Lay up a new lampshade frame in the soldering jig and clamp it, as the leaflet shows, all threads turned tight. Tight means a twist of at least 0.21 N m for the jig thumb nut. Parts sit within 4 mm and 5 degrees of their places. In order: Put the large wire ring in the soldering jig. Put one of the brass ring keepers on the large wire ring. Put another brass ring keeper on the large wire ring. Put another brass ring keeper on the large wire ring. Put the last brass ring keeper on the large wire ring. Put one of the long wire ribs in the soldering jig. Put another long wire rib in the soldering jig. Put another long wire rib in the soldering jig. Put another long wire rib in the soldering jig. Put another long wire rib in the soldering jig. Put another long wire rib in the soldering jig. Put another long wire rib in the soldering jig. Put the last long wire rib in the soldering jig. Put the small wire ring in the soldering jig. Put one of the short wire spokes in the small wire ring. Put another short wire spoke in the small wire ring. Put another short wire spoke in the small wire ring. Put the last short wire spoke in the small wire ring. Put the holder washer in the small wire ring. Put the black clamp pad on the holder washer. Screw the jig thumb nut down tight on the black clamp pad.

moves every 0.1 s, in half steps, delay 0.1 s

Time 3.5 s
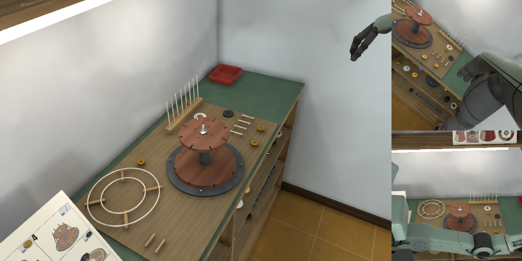C539 R639607459500600500409500542115t519487648i527625649m505626650r484626645e628574379

hold
Rm500498500
Ri497500500m500477498r500488501
Ri495500500m501448482r500451492
Ri493500499m502435455r502430465
Rm502452449r503439437
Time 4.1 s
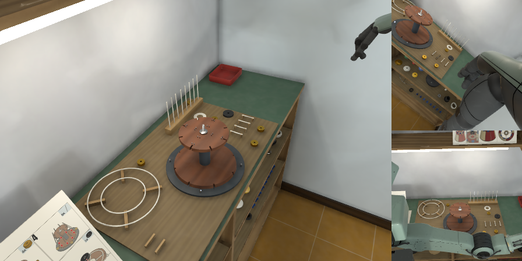C539 R639607459500600500409500542092t519487648i522624649m506574631r483578637e628574379

Rm502479463r504471444
Rm501495485
Rm501498492r500500491
Ri499500500m500500494
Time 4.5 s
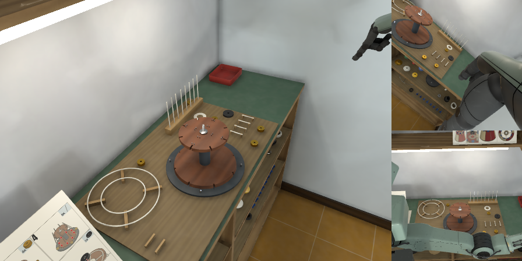C539 R639607459500600500409500542080t520487647i520621650m508553594r487549581e628574379

R487510495502504501500t500503501i500497500m500500496
R468524488503510502500t500507501i500494500
R456534481504512505500t500510501i500491500
R444536474506512506500t500511501i500491500
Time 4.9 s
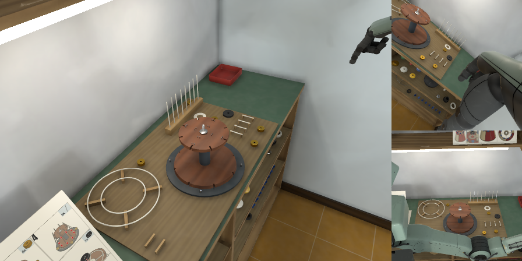C539 R634612457498600502412498548070t520494649i520614650m508553590r487549580e625585375

R435540469506512506500t500510500i500490500
R429542463504512505500t500511500i500489498
R420542458503510502500t500510500i500489492
R415542452502510501500t500508497i501490486
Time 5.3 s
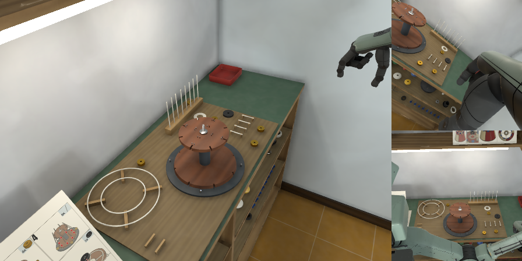C539 R618620449497600507417493555050t520507649i520599648m508553590r487549580e615606364

R414540449501508503500t500509491i502491483
R415538448t501510485i502491488
R417536444499502502500t502510483i502491494
R415532443499502502500t502509488i501496499
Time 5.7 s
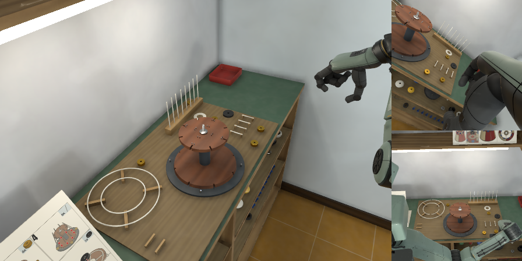C539 R599629437496600508420492559031t521520635i522587631m508553590r487549580e603621352

R416530441t501509494i500497500
R415528439t499502500
R415526439497498501500t500503501i501493498m500500497r500500497
R417524440t500497499i500498500m500500499r500500499
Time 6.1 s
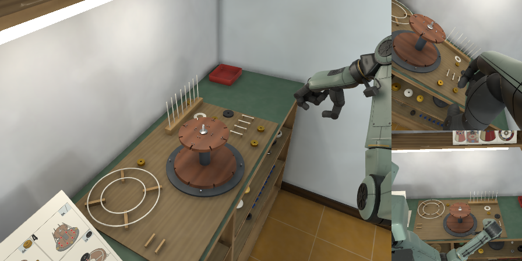C539 R580635424496600508420492559023t521526630i523583630m508553589r487549580e592631339

R418522438496496500500t501501498i500499500
R420520434496496500500t501504499m500500502r500500501
R420518432497496501500t501507498i501495498m500500499r500500499
R420516432497494501500t499500500i500501500m500500501r500500501
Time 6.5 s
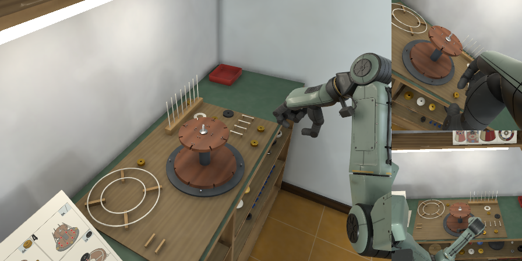C539 R563639410497600506419494558018t523530629i523581630m508553589r487549579e584637325

R421514430496494500500t500501500i500501500
R422514431496494500500m500500501
R423512429497492501500
R423510427497492501500
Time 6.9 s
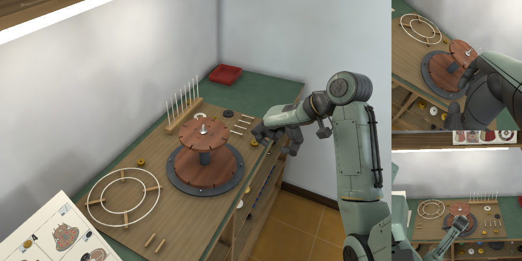C539 R545642394498600504416496554018t522530629i523582630m508553590r487549580e579640313

R424508425496494500500
R426508424496492500500
R426506424497492501500
R426504424497492501500
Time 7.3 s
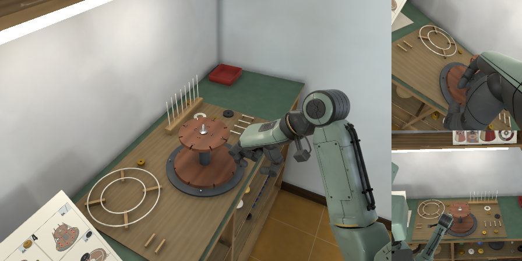C539 R529644377499600502413498549017t523531629i523582630m508553590r487549580e578641302

R427502422497490501500
R431500420497490501500
R431498420497492501500
R432498418497492501500
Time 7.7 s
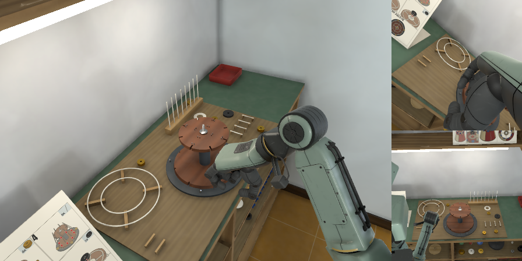C539 R513644360500600500410500544017t523531629i523582630m508553590r487549580e580641296

R432496418497490501500
R433496417496490502500
R436494416496492502500
R440490413498492503500
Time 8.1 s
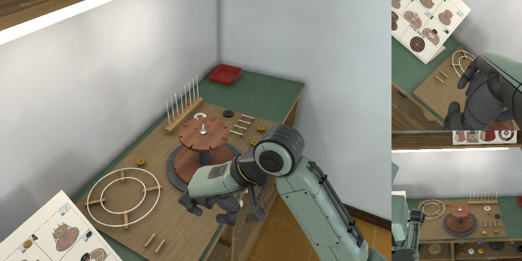C539 R499643341500600499407501538017t523531629i523582630m508553590r487549580e580641295

R441488412498492503500
R441488412498492503500
R443486411499492502500
R446482410498492503500
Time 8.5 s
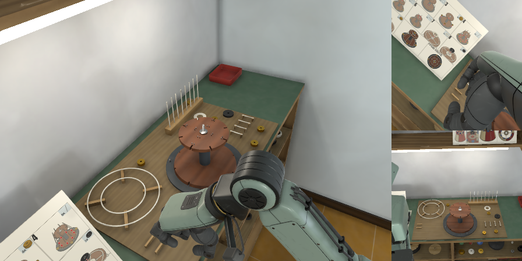C539 R486641322499600499405500532017t523531629i523582630m508553590r487549580e576641296

R450480408500492504500
R453480407500492504500
R456478405501494505500
R461474405500496507500
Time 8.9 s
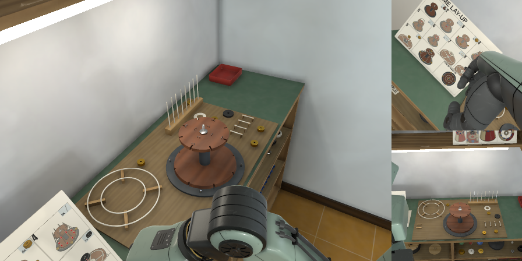C539 R476636301496600501404496528017t523531629i523582630m508553590r487549580e569641295

R466472408500496507500
R475476420502498508500
R484478437503500506500
R493484456501500505500
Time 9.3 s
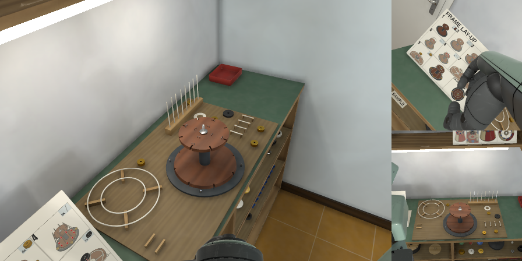C539 R470631283491600503404491526017t523531629i523582630m508553590r487549580e562640291

R497492482
R499498497
hold
hold
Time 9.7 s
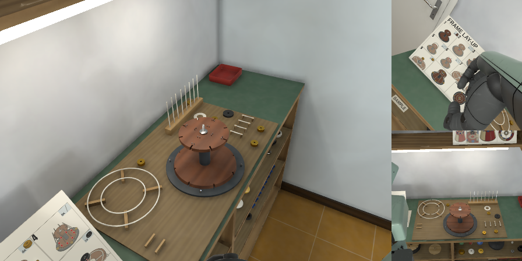C539 R469630281490599503404489526017t523531629i523582630m508553590r487549580e561639290

B500500499
B500500496
B500500490
B500500484
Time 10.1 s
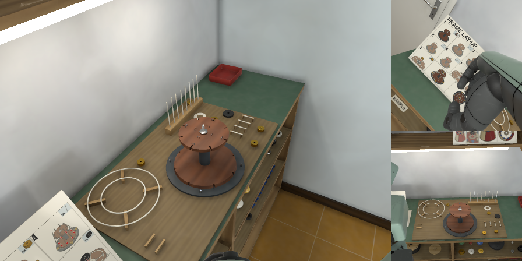C539 R469630283490599503404489528017t523531629i523582630m508553590r487549580e561639291

B500500479
R499500502 B500500474
B500500469
B500500465
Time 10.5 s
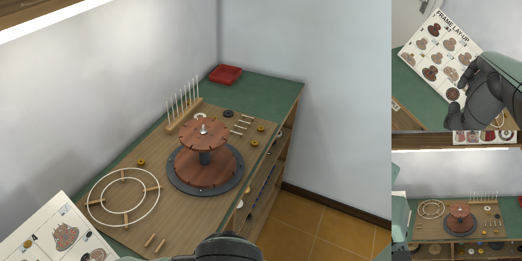C539 R469630293490599504407489535017t523531629i523582630m508553590r487549580e562639294

B500500460
B500500456
B500500452
R502500501 B500500448
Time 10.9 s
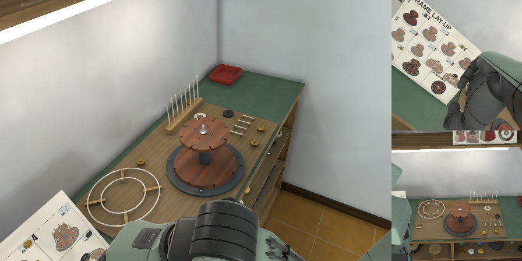C539 R471630310491599505412490547017t523531629i523582630m508553590r487549580e563639298

B500500444
B500500441
R500500502 B500500439
B500500436
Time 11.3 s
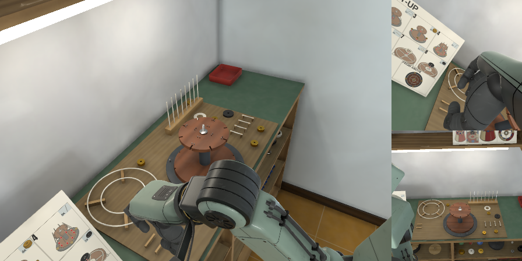C539 R477630332492599506422490562017t523531629i523582630m508553590r487549580e566639305

B500500434
B500500432
B500500431
B500500430
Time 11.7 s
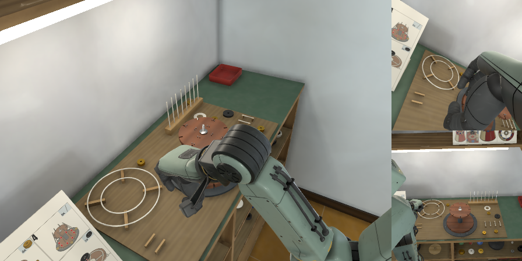C539 R489630357493599508436490576017t523531629i523582630m508553590r487549580e570639311

B500500431
B500500431
B500500431
B500500431
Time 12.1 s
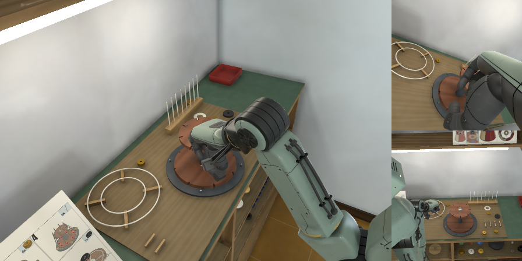C539 R507630378495599509454490588017t523531629i523582630m508553590r487549580e576639317

B500500433
B500500434
B500500437
B500500439
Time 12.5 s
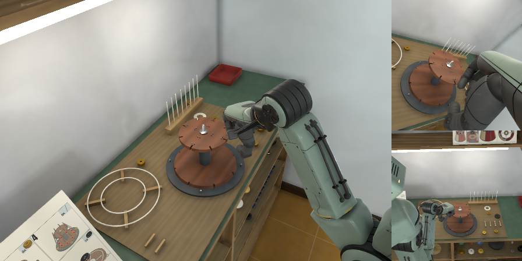C539 R527630395497599510473490596017t523531629i523582630m508553590r487549580e582639321

B500500442
B500500445
B500500449
B500500453
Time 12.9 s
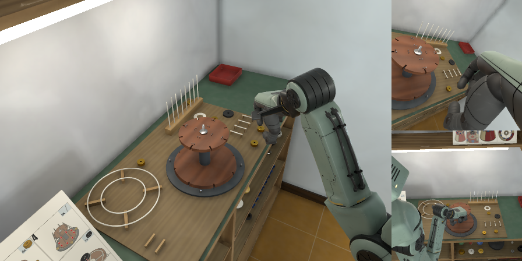C539 R546630405499599510489490599017t523531629i523582630m508553590r487549580e588639323

B500500457
R499500498 B500500461
B500500465
B500500470
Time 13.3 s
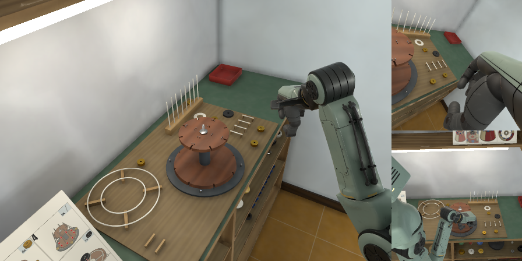C539 R561630411500599510501490599017t523531629i523582630m508553590r487549580e593639324

B500500476
B500500481
B500500486
R497500500 B500500491
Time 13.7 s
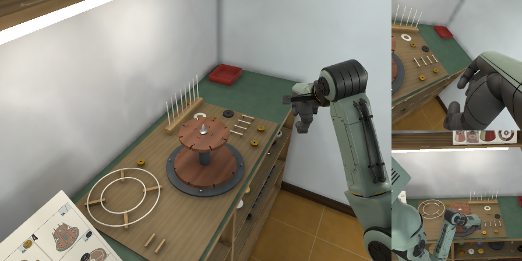C539 R569630413501599510508490599017t523531629i523582630m508553590r487549580e595639324

hold
B503500500
B509500501
R502500501 B516500500
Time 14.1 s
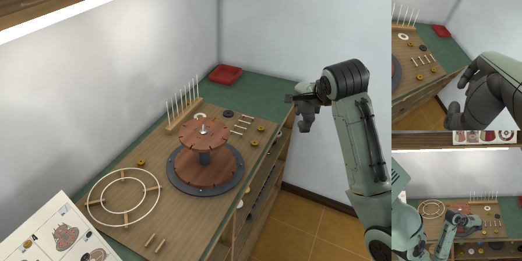C539 R569630414501599511508489599017t523531629i523582630m508553590r487549580e596639326

B523500500
B530500501
B535500501
B540500500
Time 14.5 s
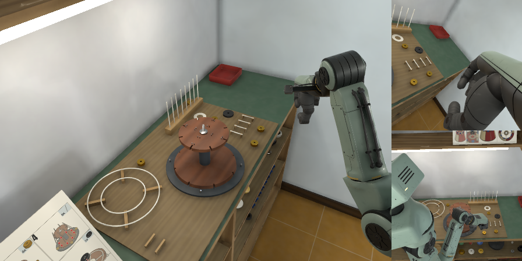C539 R573630426501599511508489599017t523531629i523582630m508553590r487549580e599639338

B545500500
B550500501
B554500501
B558500500
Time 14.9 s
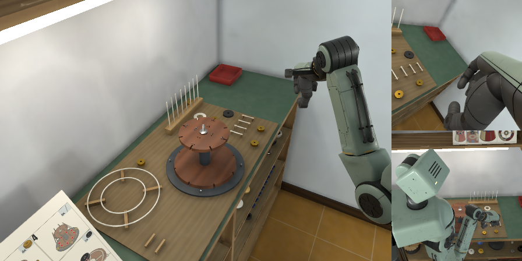C539 R578630447501599511508489599017t523531629i523582630m508553590r487549580e604639358

B561500500
B562500501
B563500501
B564500500
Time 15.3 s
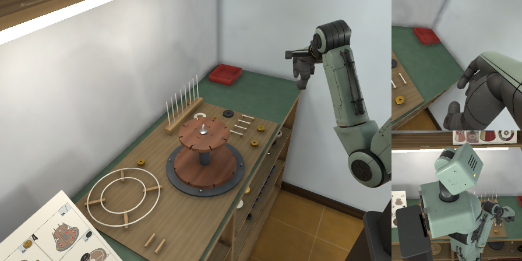C539 R584630473501599510508489599017t523531629i523582630m508553590r487549580e611639385

B564500500
B563500501
B562500501
B560500500
